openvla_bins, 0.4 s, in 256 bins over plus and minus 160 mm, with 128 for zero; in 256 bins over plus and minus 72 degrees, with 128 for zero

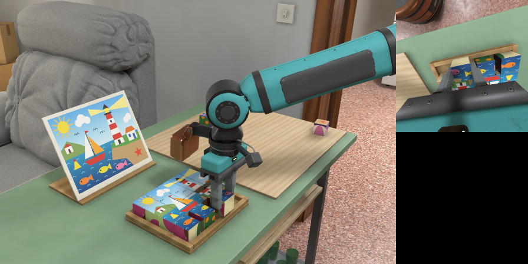R 56 148 921, -1 91 42, -61 33 -72, 39. Camera 577, 1 -91 -42

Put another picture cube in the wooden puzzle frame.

121 126 133 128 128 128 77
